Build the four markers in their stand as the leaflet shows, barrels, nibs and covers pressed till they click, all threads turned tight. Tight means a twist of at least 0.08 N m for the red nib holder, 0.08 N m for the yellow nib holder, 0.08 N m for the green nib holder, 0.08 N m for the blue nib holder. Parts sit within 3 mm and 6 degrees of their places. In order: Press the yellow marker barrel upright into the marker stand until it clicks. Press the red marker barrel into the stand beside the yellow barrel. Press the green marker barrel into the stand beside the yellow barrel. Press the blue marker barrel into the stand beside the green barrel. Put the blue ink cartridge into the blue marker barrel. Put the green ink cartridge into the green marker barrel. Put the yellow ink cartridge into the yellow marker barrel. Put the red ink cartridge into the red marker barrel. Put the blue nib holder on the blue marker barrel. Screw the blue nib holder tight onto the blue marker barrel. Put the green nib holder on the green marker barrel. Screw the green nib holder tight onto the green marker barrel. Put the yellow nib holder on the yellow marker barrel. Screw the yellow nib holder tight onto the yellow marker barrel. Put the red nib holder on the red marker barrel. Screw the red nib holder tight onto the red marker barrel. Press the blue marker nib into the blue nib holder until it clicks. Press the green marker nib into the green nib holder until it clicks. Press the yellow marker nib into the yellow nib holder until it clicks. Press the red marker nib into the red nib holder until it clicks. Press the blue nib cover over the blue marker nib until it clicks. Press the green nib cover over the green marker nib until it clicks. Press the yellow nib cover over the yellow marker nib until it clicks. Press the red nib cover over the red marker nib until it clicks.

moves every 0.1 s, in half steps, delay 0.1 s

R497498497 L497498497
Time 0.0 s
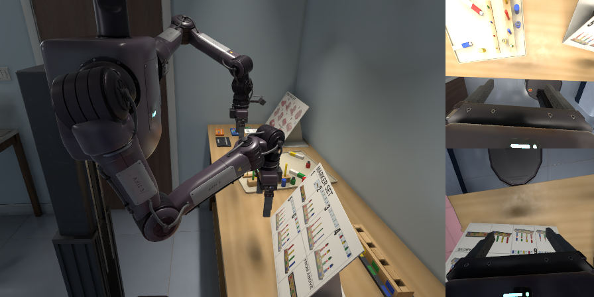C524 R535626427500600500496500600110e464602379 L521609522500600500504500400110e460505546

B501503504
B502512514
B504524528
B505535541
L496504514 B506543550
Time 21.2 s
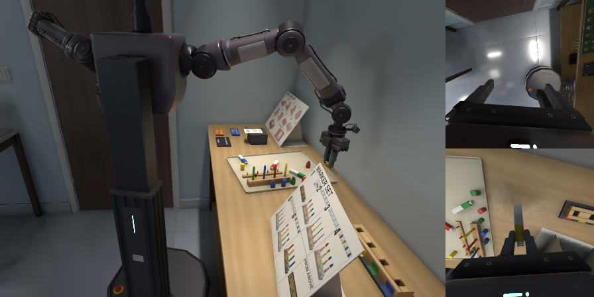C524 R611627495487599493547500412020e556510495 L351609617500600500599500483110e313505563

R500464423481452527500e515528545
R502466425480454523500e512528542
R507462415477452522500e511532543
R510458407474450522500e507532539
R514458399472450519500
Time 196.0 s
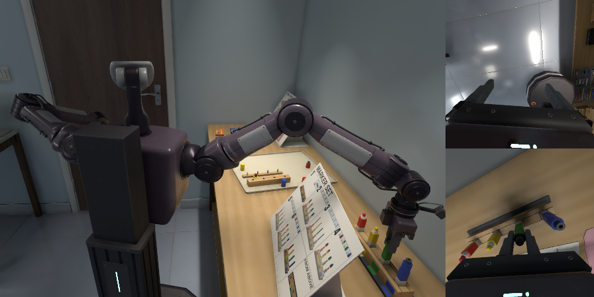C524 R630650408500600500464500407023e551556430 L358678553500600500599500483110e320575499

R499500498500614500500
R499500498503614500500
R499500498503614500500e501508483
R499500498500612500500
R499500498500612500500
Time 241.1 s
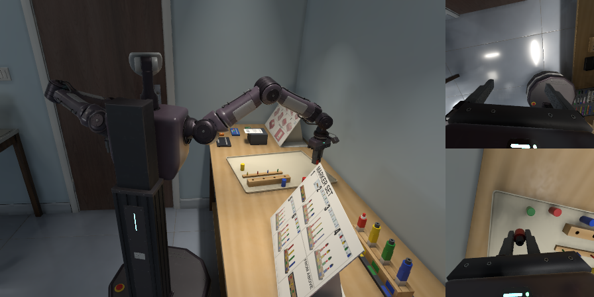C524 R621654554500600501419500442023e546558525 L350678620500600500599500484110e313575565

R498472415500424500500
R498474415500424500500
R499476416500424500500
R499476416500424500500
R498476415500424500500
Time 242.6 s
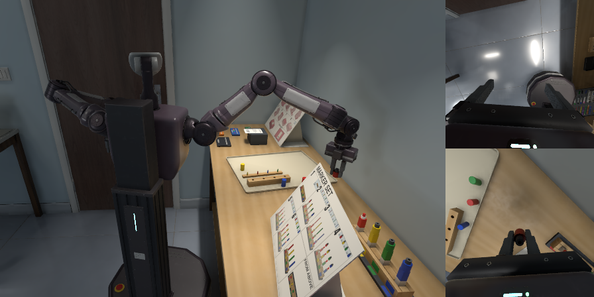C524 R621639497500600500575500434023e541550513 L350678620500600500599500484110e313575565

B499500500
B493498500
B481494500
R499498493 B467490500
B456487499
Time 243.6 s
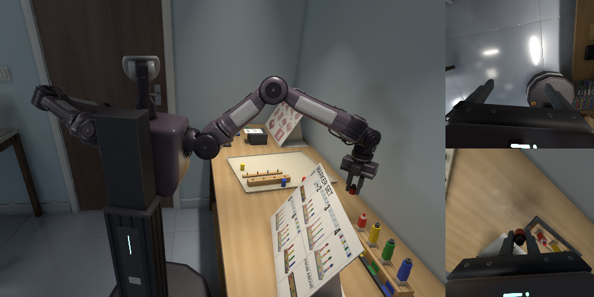C524 R626639460500600500575500433023e546550474 L355678584500600500599500483110e318575527

B462488500
B474492500
B488497500
hold
hold
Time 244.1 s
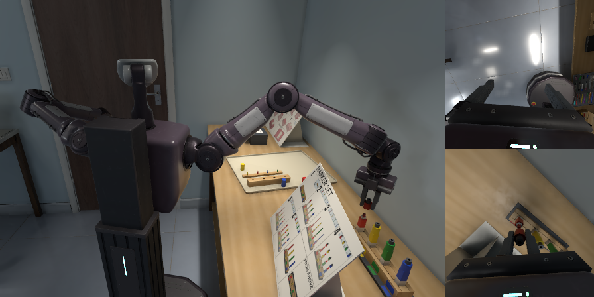C524 R628639444500600501575501433023e548550461 L358678568500600500599500483110e320575514

hold
hold
hold
hold
hold
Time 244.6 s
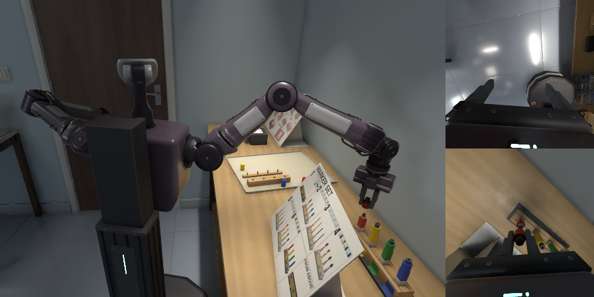C524 R628639445500600500575500433023e548550461 L357678569500600500599500483110e320575514

hold
hold
R500506497
R502514496
R500520497
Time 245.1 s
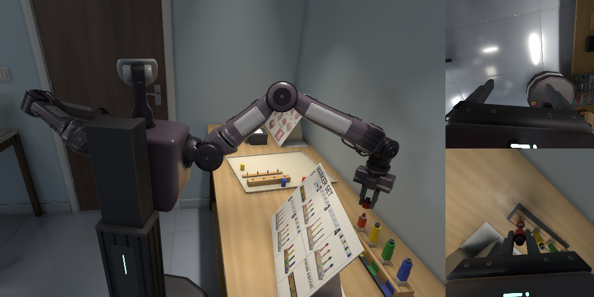C524 R628639445500600500575500433023e548550461 L357678569500600500599500483110e320575514

R499520498
R497518500
R497516500
R499514498
R499514498
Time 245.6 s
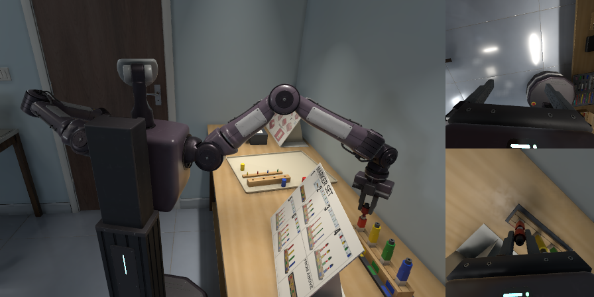C524 R628645445500600500575500434023e550552462 L357678569500600500599500483110e320575514

R499514498
R499514498499508498500
R499508498500544500500
R497506500502582499500
R499506498502600499500
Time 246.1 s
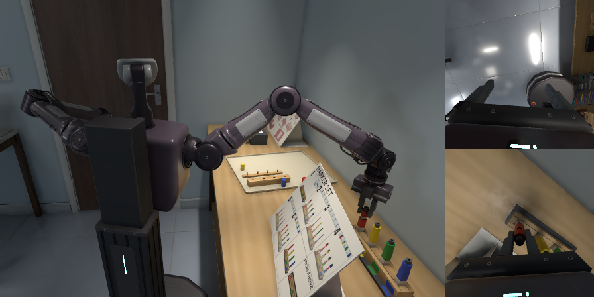C524 R628648445500600500558500418023e550552460 L357678569500600500599500483110e320575514

R499506498501604502500
R499502498501602502500
R497498500500602500500
R497498500500602500500
R497498500500602500500
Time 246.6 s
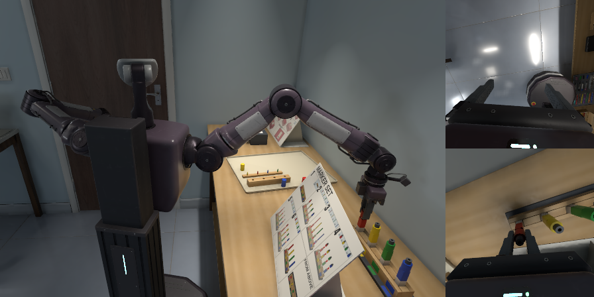C524 R628649445500600500464500407023e549552454 L357678569500600500599500483110e320575514

R497498500502602499500
R497498500502604499500
R498498501502602499500
R500498500503602500500
R500498500503602500500e504510480
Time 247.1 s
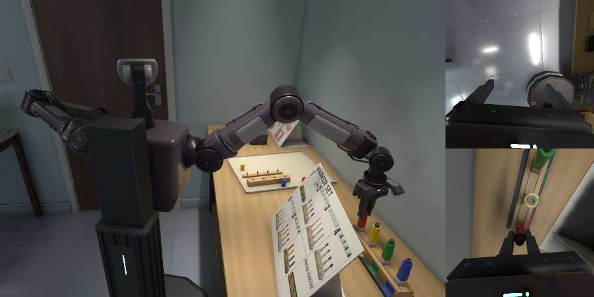C524 R628649445500600500402500478023e549553446 L357678569500600500599500483110e320575514

R498498501502602499500
R498498501502602499500
R500498500502602499500
R500498500502602499500
R500498500502602499500
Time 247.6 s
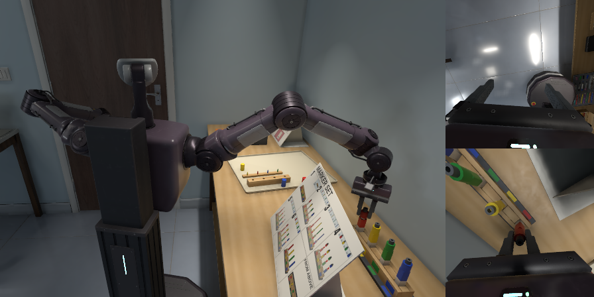C524 R628649445500600500421500562023e550556442 L357678569500600500599500483110e320575514

R500498500502602499500
R500498500502602499500
R500498500502602499500e508522485
R500498500502602499500
R500498500502602499500
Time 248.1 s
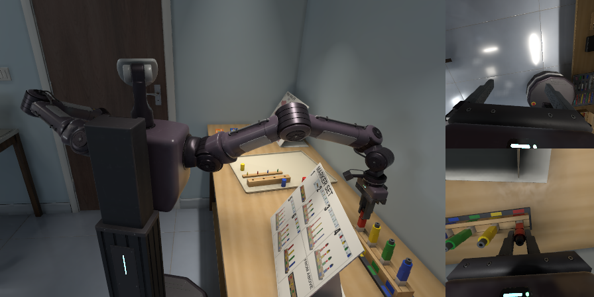C524 R628649445500600499517501598023e553564436 L357678569500600500599500483110e320575514

R500498500502594499500
R500498500502558499500
R499498498502520499500
hold
hold
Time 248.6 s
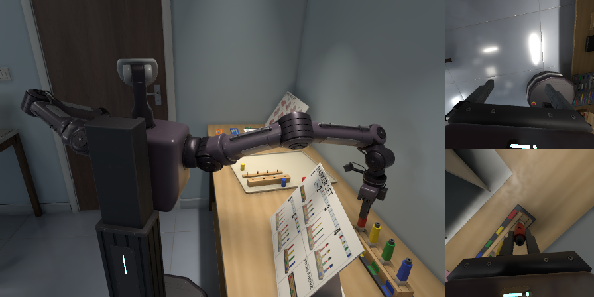C524 R628649445500600499567501574023e554568434 L357678569500600500599500483110e320575514

R500498500502498499511
hold
hold
hold
R497498497502494499500
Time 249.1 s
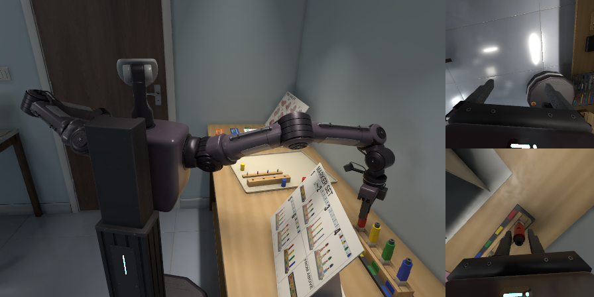C524 R628649446500600500566500575034e554568434 L357678569500600500599500483110e320575514

R497498497502454499500
R497498497500412500500e493476516
R499498498500396500500
R499498498500392500500
R499498498500392500500
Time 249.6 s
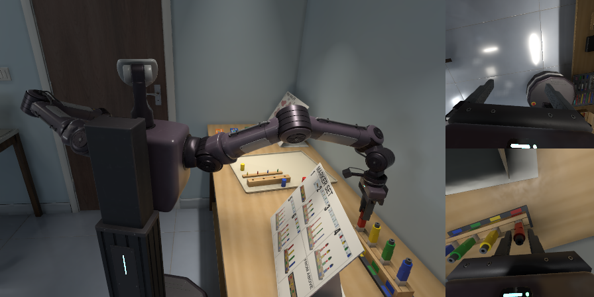C524 R628649445500600500497500600034e552562437 L357678569500600500599500483110e320575514

R499498498500392500500
R497498497500392500500e488472523
R496498498500392500500
R496496498500392497500
R499498498502392499500
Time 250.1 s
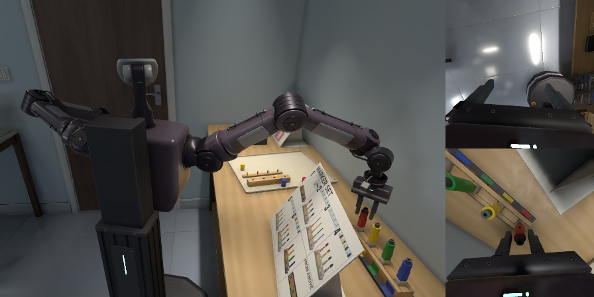C524 R628649445500600500412500548034e550556443 L357678569500600500599500483110e320575514

R499498498500392500500
R499498498500392500500
R499498498502392499500
R497498497502392499500
R499498498499392498500
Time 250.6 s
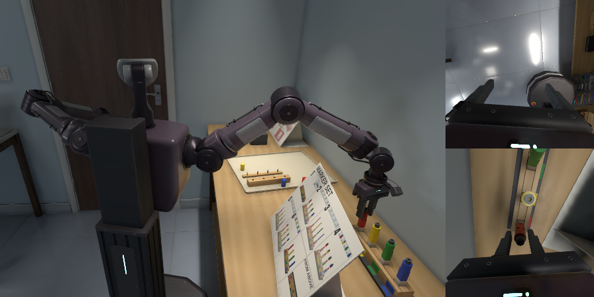C524 R628649445500600501409500457034e549553448 L357678569500600500599500483110e320575514

R499498498499392498500
R499498498500392500500
R497498500502392499500e503500531
R497498497502394499500
R497498497500394500500
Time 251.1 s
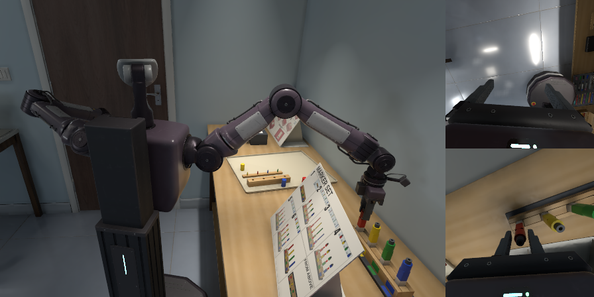C524 R628649445500600500501500400034e549552457 L357678569500600500599500483110e320575514

R499498498500392500500
R497498500500392500500
R499498498500392500500
R499498498501392502480
R499498498501392502500
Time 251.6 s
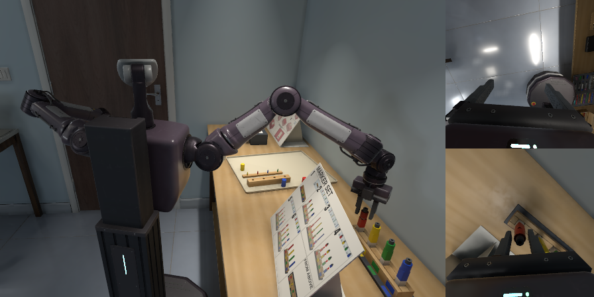C524 R628649445500600499587500450034e552555464 L357678569500600500599500483110e320575514

R499498498502400499500
R499498498502438499500
R499498498500486500500
R499498498500544500500
R499498498500588500500
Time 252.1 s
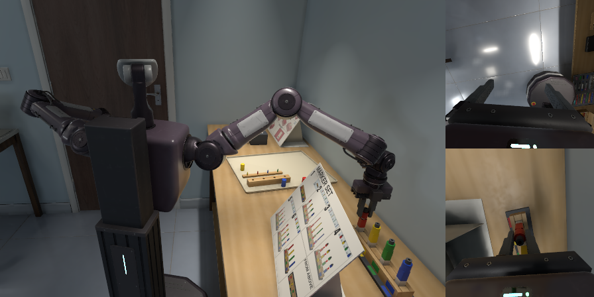C524 R628649445500600500598500481023e553556465 L357678569500600500599500483110e320575514

R497498500500606500500
R497498500500610500500
R497498500502608499500
R497498500502608499500
R497498500503608500500
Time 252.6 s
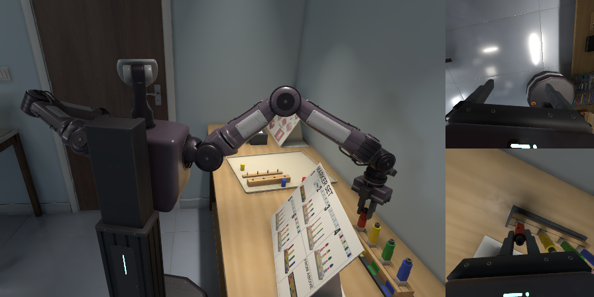C524 R628649445500600499535499406023e550552459 L357678569500600500599500483110e320575514

R497498500503608500500
R498498501503608500500
R498498501502608499500
R498498501502608499500
R498498501502608499500e500504479
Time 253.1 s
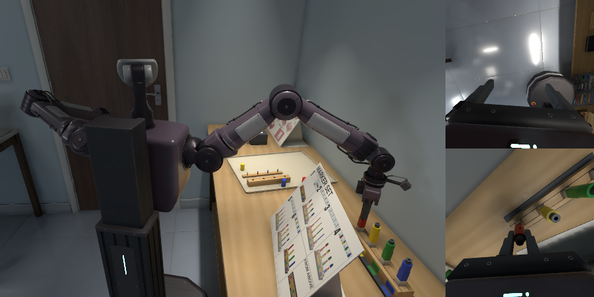C524 R628649445500600500437500423023e548552452 L357678569500600500599500483110e320575514

R498498501503608500500
R500498500502608499500
R500498500502606499500
R500498500502608499500
R500498500502608499500
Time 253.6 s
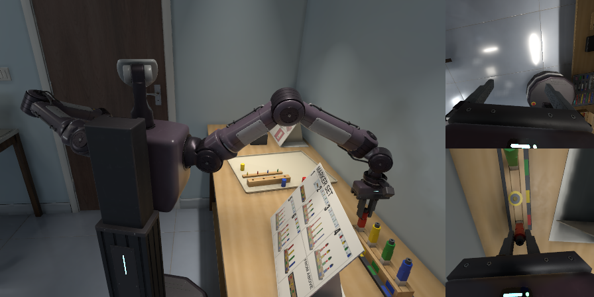C524 R628649445500600500400500505023e549554446 L357678569500600500599500483110e320575514

R500498500502608499500
R500498500502608499500e506516479
R500498500502608499500
R500498500502608499500
R500498500502608499500
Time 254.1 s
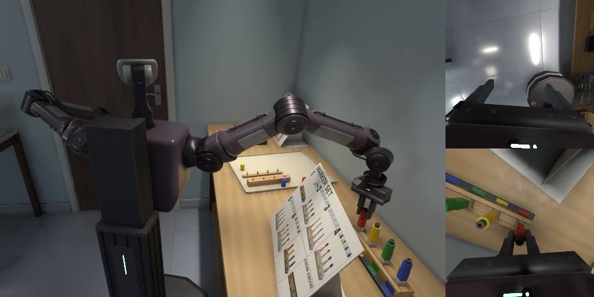C524 R628650445500600500463500593023e551560439 L357678569500600500599500483110e320575514

R500498500502608499500
R500498500502608499511
R500498500502608499500e510524487
R500498500502600499500
R499498498502562499500
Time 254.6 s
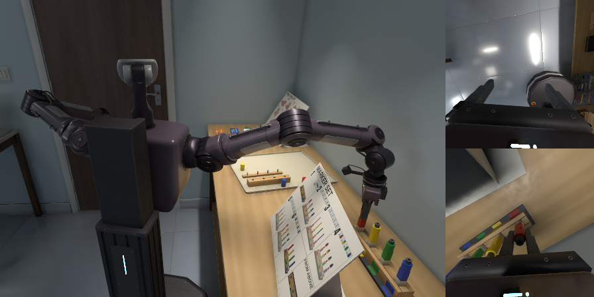C524 R628650445500600500559500581027e554567434 L357678569500600500599500483110e320575514

R499498498502522499500
hold
hold
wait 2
R497498497500454500500
R497498497500408500500
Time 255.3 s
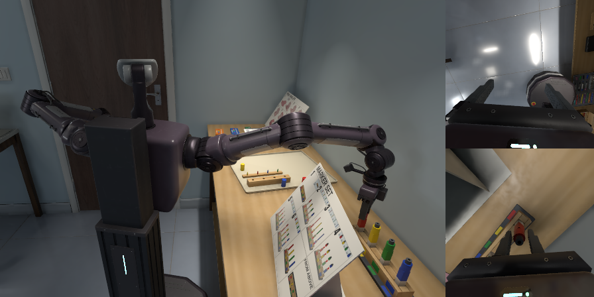C524 R628650445501600500567499575034e554568433 L357678569500600500599500483110e320575514

R497498500500392500500
R497498500500390500500e491470523
R499498498500390500500
R499498498500392500500
R499498498499392498500
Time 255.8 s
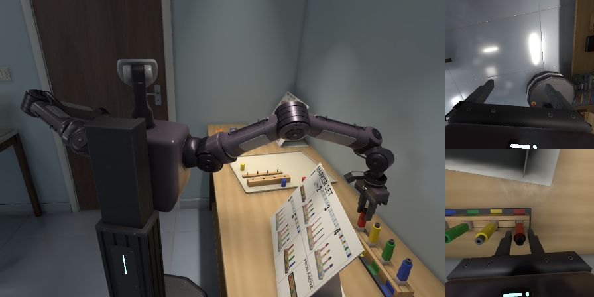C524 R628650445500600500466500594034e551560439 L357678569500600500599500483110e320575514

R499498498499392498500
R497498497500392500500
R496498498500392500500
R499498498502392499500
R499498498502392499500e495482528
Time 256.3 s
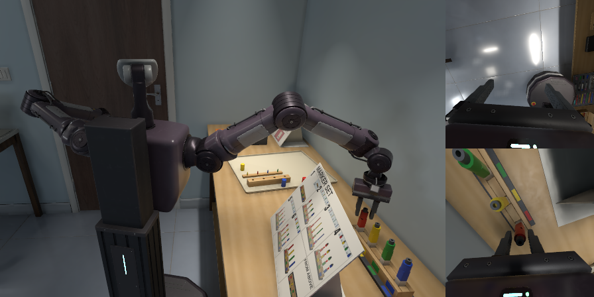C524 R628650445500600500402500518034e549555445 L357678569500600500599500483110e320575514

R499496498500392500500
R497498500500392500500
R499498498502392499500
R499498498502392499500
R497498497500392500500
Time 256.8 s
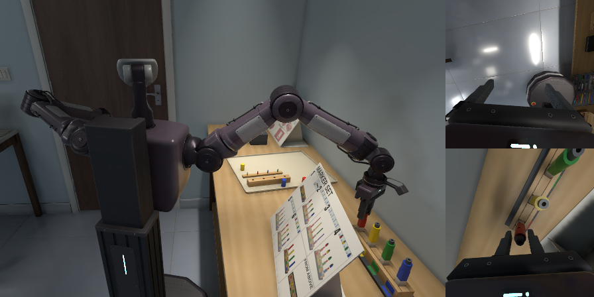C524 R628650445500600500427500432034e549552451 L357678569500600500599500483110e320575514

R497498497500394500500
R499498498502394499500
R499498498502392499500
R499498498500392500500
R499498498500392500500
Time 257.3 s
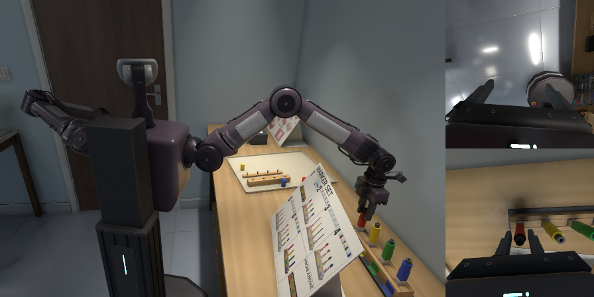C524 R628650445500600500532500405034e550553459 L357678569500600500599500483110e320575514

R499498498502392499500
R499498498502392499480
R497498497500392500500
R499498498500400500500
R499498498500438500500
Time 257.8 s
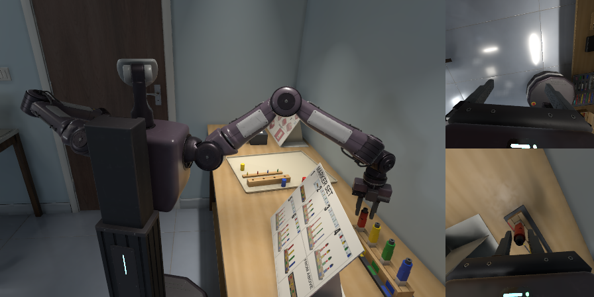C524 R628650445500600500598500478024e553556465 L357678569500600500599500483110e320575514

R499498498500486500500e505506509
R499498498502544499500
R499500498502588499500
R497500500500606500500
R497500500500610500500
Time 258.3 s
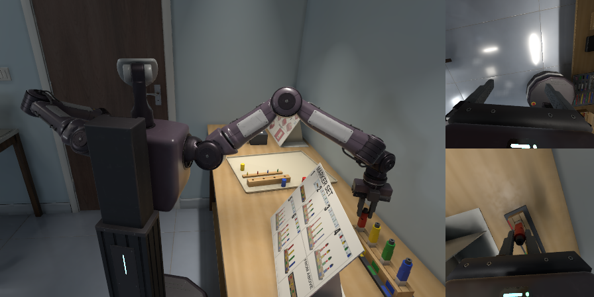C524 R628650445500600500589500453023e552554463 L357678569500600500599500483110e320575514

R497500500502610499500
R497500500502608499500
R498500501503608500500
R500500500503608500500
R500500500500608500500
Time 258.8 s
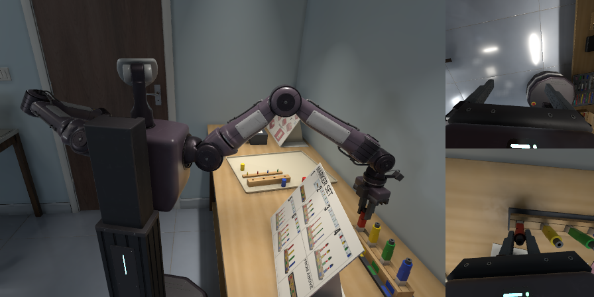C524 R628650445500600500504500400023e549552456 L357678569500600500599500483110e320575514

R498500501500608500500
R498500501502608499500
R497500500502608499500
R500500500502608499500
R500500500503608500500e502510477
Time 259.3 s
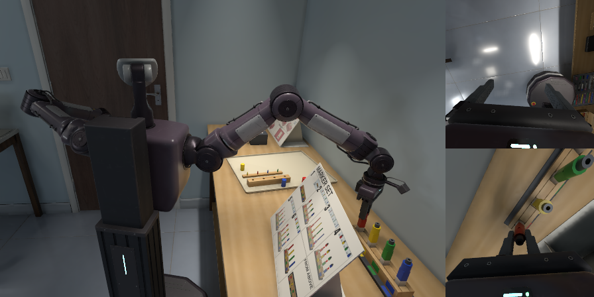C524 R628650445500600499416500446023e549553449 L357678569500600500599500483110e320575514

R500500500503608500500
R500500500502608499500
R500500500502608499500
R500500500502608499500
R500500500502608499500
